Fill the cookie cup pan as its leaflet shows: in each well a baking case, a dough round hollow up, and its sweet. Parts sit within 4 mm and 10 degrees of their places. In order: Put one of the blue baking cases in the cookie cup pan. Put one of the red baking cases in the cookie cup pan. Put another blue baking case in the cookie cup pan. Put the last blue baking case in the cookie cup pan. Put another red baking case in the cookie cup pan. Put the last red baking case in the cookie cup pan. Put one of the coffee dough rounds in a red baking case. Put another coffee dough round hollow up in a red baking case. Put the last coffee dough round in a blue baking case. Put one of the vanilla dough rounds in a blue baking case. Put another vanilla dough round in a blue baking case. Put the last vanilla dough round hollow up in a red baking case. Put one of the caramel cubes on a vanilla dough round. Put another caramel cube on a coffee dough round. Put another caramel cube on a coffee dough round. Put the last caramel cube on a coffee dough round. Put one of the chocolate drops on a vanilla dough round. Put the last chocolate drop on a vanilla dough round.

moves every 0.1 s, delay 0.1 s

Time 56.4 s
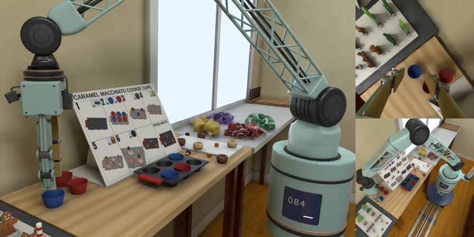C512 R423577432500600500480500598070e517433473

R501520500
R501522500
R500514500
R500507500
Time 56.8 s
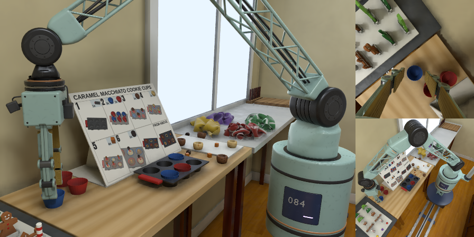C512 R423584432500600500479500598070e514436472

hold
hold
R500500500
hold
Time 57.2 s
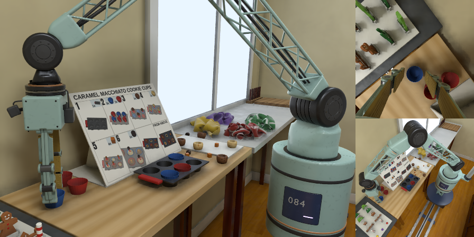C512 R423585432500600500479500598070e514436472

hold
R500500500500500500480
hold
hold
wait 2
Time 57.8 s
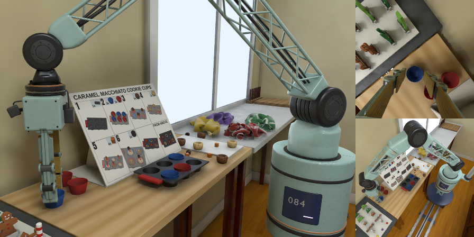C512 R423585432500600500479500598054e514437472

hold
R500499500
R500494500500500500496
R500486500
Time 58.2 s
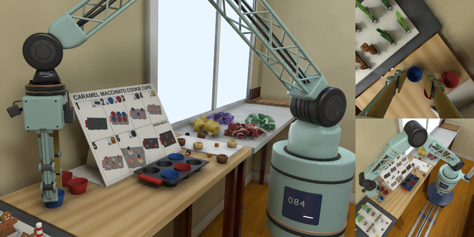C512 R423585432500600500479500598053e514436472

R501476500
R503469502
R511466507
R522468514
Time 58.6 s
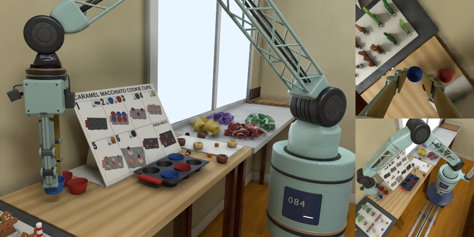C512 R425572434500600500479500598052e520429474

R537476522
R547486529
R552494533
R553498535
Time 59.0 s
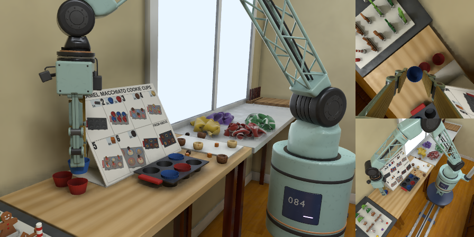C512 R443565446498600499479501598052e535414483

R552500537
R550500540
R548500542
R547500544
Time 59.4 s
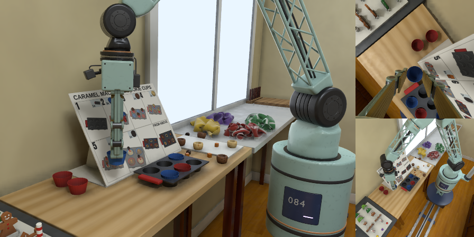C512 R465565463498600498479501598052e550402493

R544500545
R542500545
R538502542
R533504537
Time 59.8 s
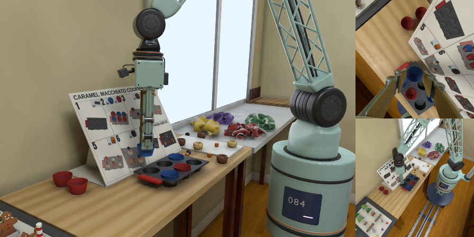C512 R482566482498600498479502598052e562395504

R526506529
R521508523
R513510515
R507511508
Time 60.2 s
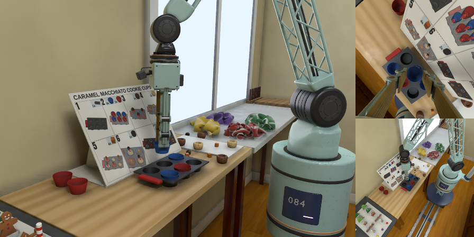C512 R492569492499600499480501598052e565393508

R502507502
hold
hold
hold
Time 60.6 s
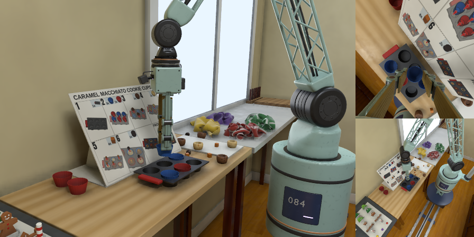C512 R492570493500600500479500598052e564393508

R500510500
R500521500
R500527500
R501524501
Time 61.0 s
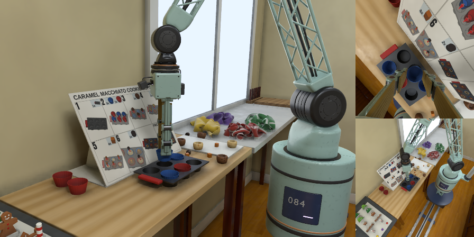C512 R492578493501600500479500598052e558396506

R500519501
R500513500
R500507499
R501503500500500500515
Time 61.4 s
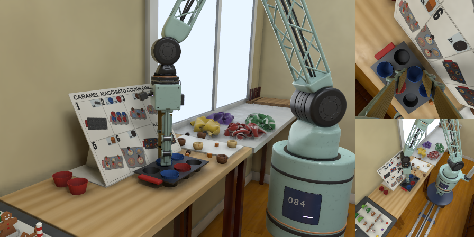C512 R492584493500600500479500598052e553399505

R500501500500500500510
hold
R500500500
hold
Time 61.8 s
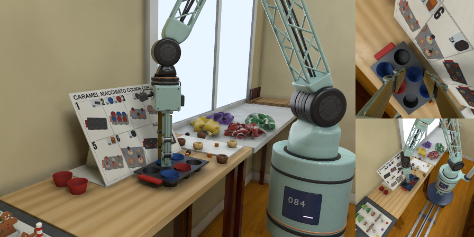C512 R492584493500600500479500598063e552399505

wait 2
R500494500
R500487499500500500507
R497479497500502500500
R492476493500505500500
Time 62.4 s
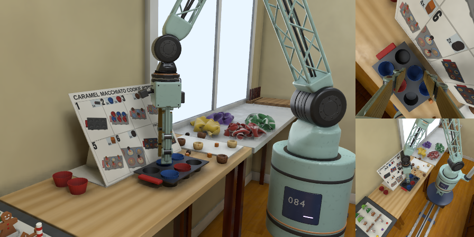C512 R492579492500600500481500598064e557397506

R481478483500512500500
R471484473500520500500
R464492468500526499500
R463497467500530500500
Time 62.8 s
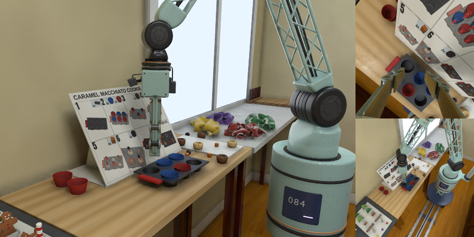C512 R479572481501600501513499599070e556398502

R464501467499531500500
R466501468499532501500
R466501470499532501500
R467501471499532501500
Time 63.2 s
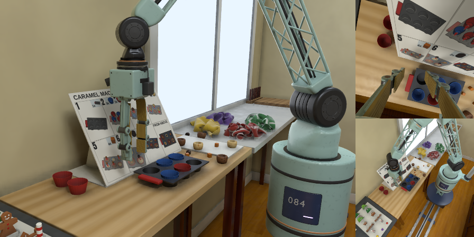C512 R467572469501600501553498585070e546404494

R467501472499531502500
R466501472499531502500
R465500473499531502500
R462501475499530502500
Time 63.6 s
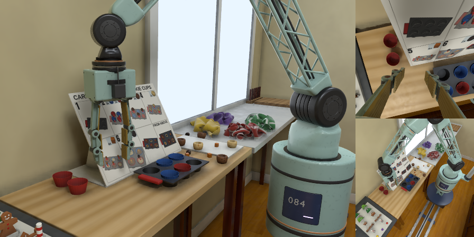C512 R452572457501600501586498551070e537412487

R462501480498527502500
R462502487499524502500
R467505497499519502500
R474510502499514502500
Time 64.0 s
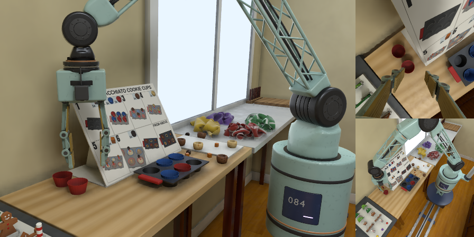C512 R437572450501600501598498517070e527420483

R485513505499509502500
R493511503499505502500
R498507501499503502500
hold
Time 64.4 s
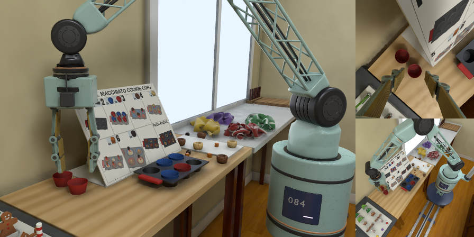C512 R432577452501600500600499507070e523424484

hold
R500500501500499500500
hold
hold
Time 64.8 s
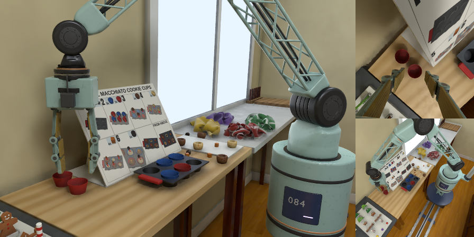C512 R433577452500600500600500508070e523423484

R500510500
R500520500
R501522500
R501514500
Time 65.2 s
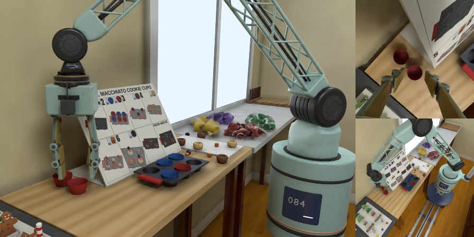C512 R433583452501600500600499508070e520426483

R500507500
R500504500
hold
hold
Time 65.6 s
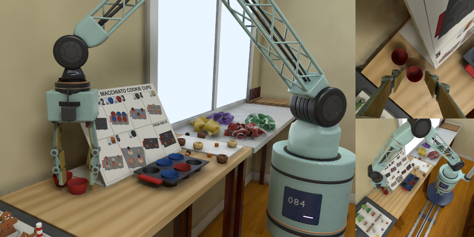C512 R433585452500600500600500508070e519427482

R500500500500500500481
hold
hold
hold
hold
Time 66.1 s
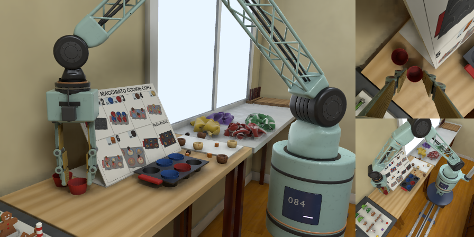C512 R433585452500600500600500508053e519427482

R499500500500500500495
hold
hold
R500499500
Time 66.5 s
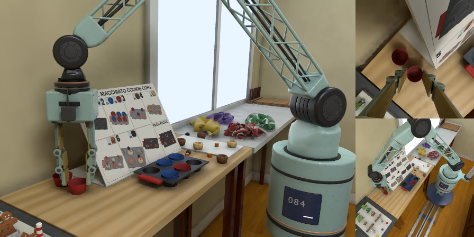C512 R433585452500600500600500508052e519427482

R501494500
R501487500
R500477500
R501470500
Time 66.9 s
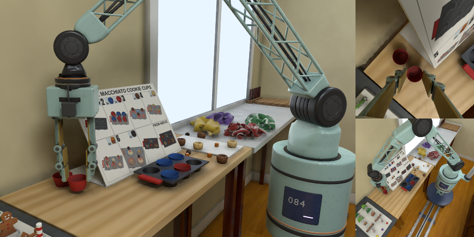C512 R433580452500600500600500508052e522424483

R509464499
R518466498500499500500
R531476497
R543488499501498499500
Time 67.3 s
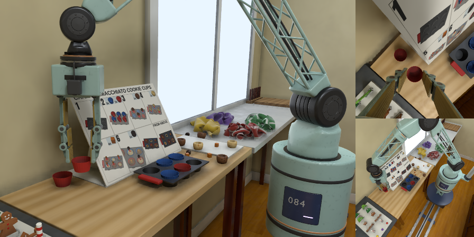C512 R440566451499600499600501509052e533415485

R552496508
R556498519500498498500
R556499528500497498500
R554500532500497497500
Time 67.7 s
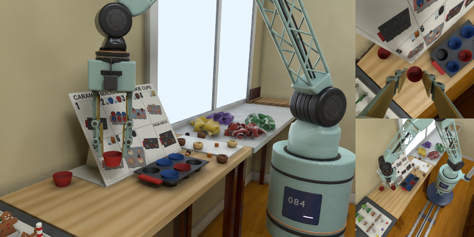C512 R466565460497600499599503513052e549403491

R553500534501498497500
R551500536501498497500
R551500537501498497500
R550500538501498497500
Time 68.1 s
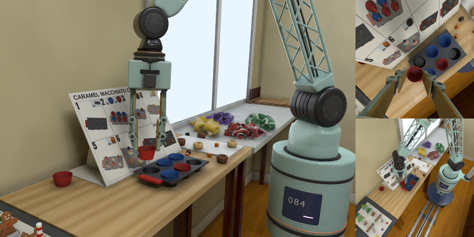C512 R485565474498600498599502516052e564394500

R550500537502498498500
R548500536502498498500
R544502533502498498500
R539504530502498497500
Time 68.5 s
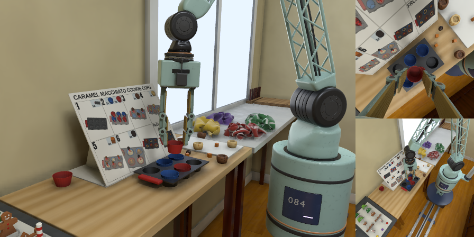C512 R506566489498600498598503519052e578388508

R531506523
R524508518
R515510511
R507510506501499499500
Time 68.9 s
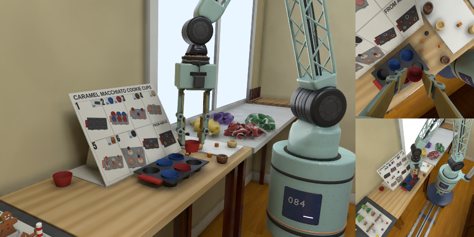C512 R516569497499600499598501520052e582387511

R503506503
hold
R500500500
hold
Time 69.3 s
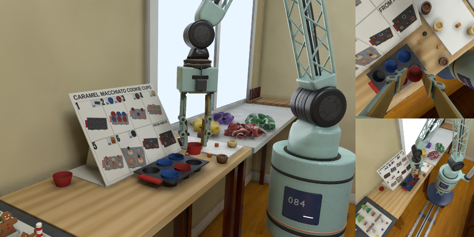C512 R517570498500600500598500521052e581387511

hold
hold
R500510500
R501521500
R500526500
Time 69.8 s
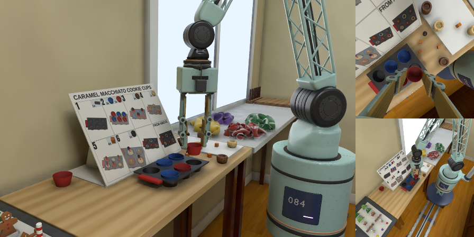C512 R517573498500600500598500521052e576389510

R500523500
R500519500
R501514500
R500507500
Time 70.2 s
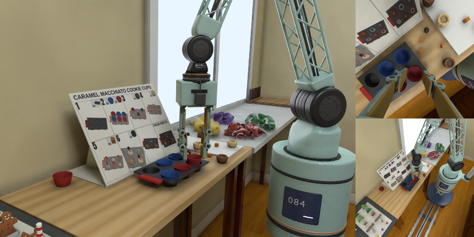C512 R517583498500600500598500520052e567392508

R500503500500500500514
R500501500500500500509
R500500500
hold
